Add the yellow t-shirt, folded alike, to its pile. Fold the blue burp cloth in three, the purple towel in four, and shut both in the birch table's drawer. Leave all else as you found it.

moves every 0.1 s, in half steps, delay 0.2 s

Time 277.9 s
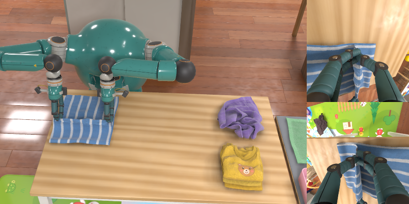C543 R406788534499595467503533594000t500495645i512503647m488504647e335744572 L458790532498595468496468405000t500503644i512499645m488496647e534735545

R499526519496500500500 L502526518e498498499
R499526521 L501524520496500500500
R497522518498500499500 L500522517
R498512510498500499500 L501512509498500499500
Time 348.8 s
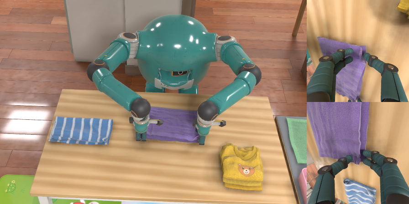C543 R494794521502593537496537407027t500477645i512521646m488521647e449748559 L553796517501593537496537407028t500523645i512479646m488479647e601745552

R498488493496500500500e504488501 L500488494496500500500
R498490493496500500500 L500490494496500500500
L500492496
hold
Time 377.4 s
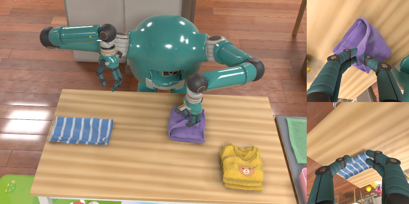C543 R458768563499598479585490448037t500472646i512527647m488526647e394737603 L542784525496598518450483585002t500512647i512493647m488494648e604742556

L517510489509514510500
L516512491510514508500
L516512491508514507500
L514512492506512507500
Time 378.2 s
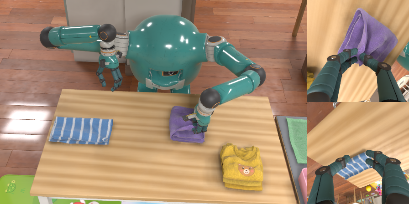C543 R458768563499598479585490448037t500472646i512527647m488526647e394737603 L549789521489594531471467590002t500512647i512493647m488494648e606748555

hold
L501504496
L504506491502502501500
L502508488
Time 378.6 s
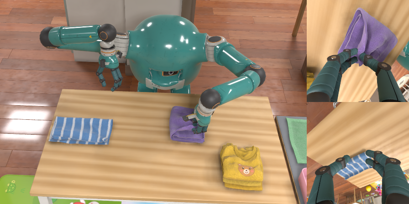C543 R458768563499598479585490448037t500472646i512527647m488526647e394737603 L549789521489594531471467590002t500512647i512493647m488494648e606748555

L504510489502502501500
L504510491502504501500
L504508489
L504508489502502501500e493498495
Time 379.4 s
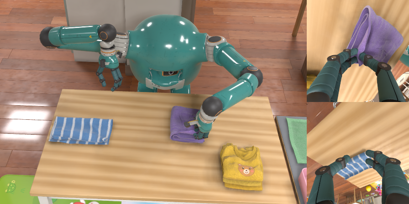C543 R458768563499598479585490448037t500472646i512527647m488526647e394737603 L550792517489593534475464590002t500512647i512493647m488494648e603749553

hold
L501500496t500486494m500510496
L501500492t500493495i500503497m500503497
L502500490t500505498i500491499m500491499
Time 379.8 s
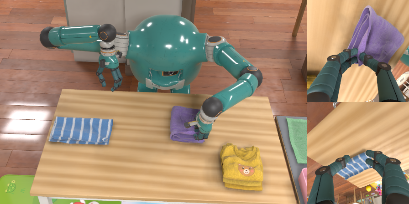C543 R458768563499598479585490448037t500472646i512527647m488526647e394737603 L550793517490593534475464590002t500512647i512493647m488494648e603750553

L502498490t500513498i500483499m500482499
L501496492t500514500i500482500m500481500e489490500
L504494491t500512500i500487500m500486500e491486501
L504490491500500500500t500505500i500494500m500494500e489484500
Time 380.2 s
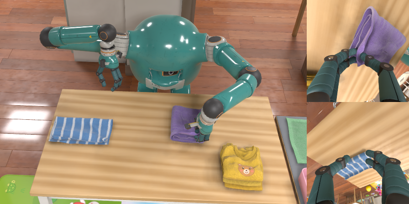C543 R458768563499598479585490448037t500472646i512527647m488526647e394737603 L551792515489593534475464590012t500516645i512487646m488488646e602750553

L502488490e485486499
L502482490
L503486493
L502490494
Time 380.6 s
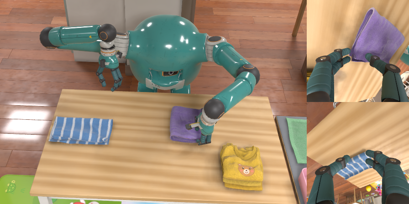C543 R458768563499598479585490448037t500472646i512527647m488526647e394737603 L551790512490593534475464590035t500527645i512475646m488475647e599746553

hold
L500500500
hold
L500498500t500504500i500495500m500495500
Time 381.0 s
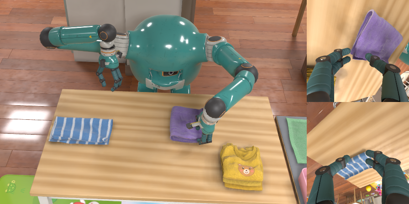C543 R458768563499598479585490448037t500472646i512527647m488526647e394737603 L552788511490593534475464590035t500527645i512475646m488475647e598745553

L501484503496500500500t500507500i500492500m500492500
L503470503492502499500t500507500m500493500
L506466507488502498500
L505472510487502500500
L507480511485502499500
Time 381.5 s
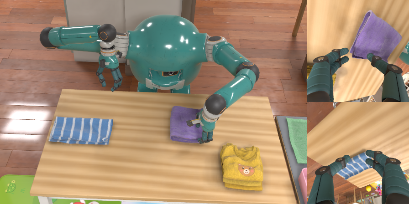C543 R458768563499598479585490448037t500472646i512527647m488526647e394737603 L552785512490594531475467591046t500532645i512469647m488469647e599744554

L508488514485502499500
L507488522485504501500
L509488527483504500500
L511490532481506499500
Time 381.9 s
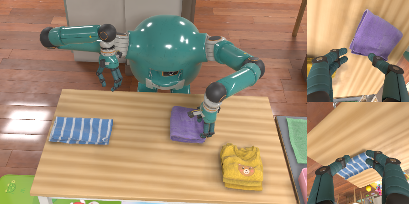C543 R458768563499598479585490448037t500472646i512527647m488526647e394737603 L553780514491597521477477595050t500534645i512467646m488467647e605740557

L512492537479506499500
L512494541479506499500
L512494547478506500500
L513494552477508500500e552486543
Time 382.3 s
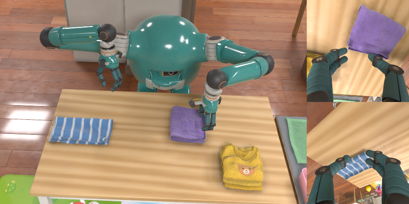C543 R458768563499598479585490448037t500472646i512527647m488526647e394737603 L556778520493599507480492598050t500534645i512467646m488467647e616738563

L515494557475508499500
L515496561473508498500
L518500566474510496500
L518500571472510496500
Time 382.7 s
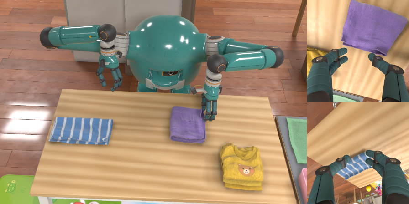C543 R458768563499598479585490448037t500472646i512527647m488526647e394737603 L559777531493599489486510598050t500534645i512467646m488467647e627735572

L517500568474508496500
L510500542484506498500
hold
L500502500
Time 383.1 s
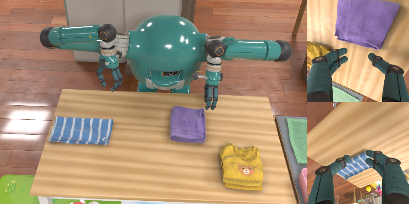C543 R458768563499598479585490448037t500472646i512527647m488526647e394737603 L563776546494594468493532595050t500534645i512467646m488467647e637735582

hold
hold
B499498500
B497494500
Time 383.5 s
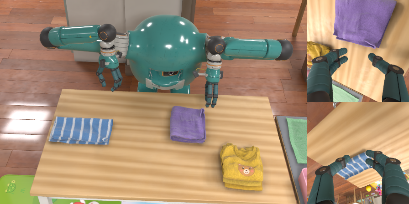C543 R458768563499598479585490448037t500472646i512527647m488526647e394737603 L563777548493594466494534594050t500534645i512467646m488467647e638736583

B494490500
B492486500
B490482500
B488478500
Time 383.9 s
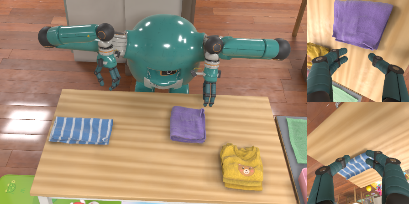C543 R455768565499598479585490448037t500472646i512527647m488526647e392737604 L560777549493594466494534594050t500534645i512467646m488467647e636736585

B487475500
B485472500
B483470500
B482467500
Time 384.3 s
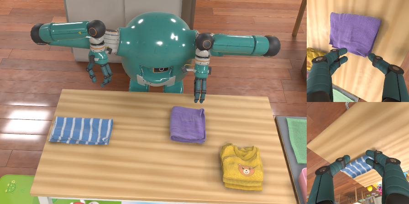C543 R445768571499598479585490448037t500472646i512527647m488526647e383737610 L550777555493594466494534594050t500534645i512467646m488467647e627736590

B481465500
B481464500
B480463500
B480463500
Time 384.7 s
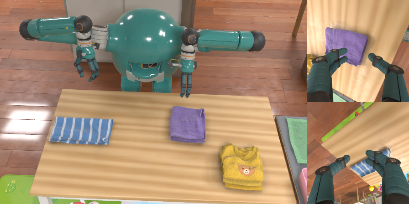C543 R431768579499598479585490448037t500472646i512527647m488526647e369737618 L536777564493594466494534594050t500534645i512467646m488467647e613736598

B479463500
B480463499
B480464499
B481465500
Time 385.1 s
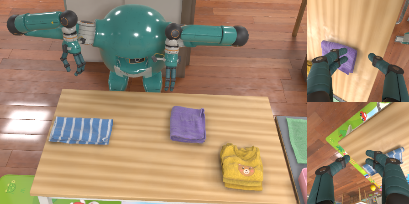C543 R415768589499598479585490448037t500472646i512527647m488526647e353737628 L519777574494594466494534594050t500534645i512467646m488467647e597736608

B482467500
B483469500
B485472500
B487475500
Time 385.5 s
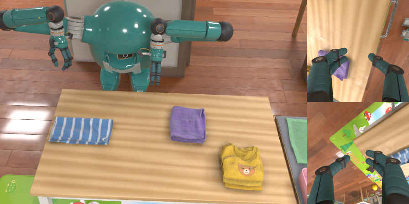C543 R400768598499598479584490447037t500472646i512527647m488526647e338737637 L504777582493594466494534594050t500534645i512467646m488467647e582736617

B488478500
B490481500
B492485500
B494489500
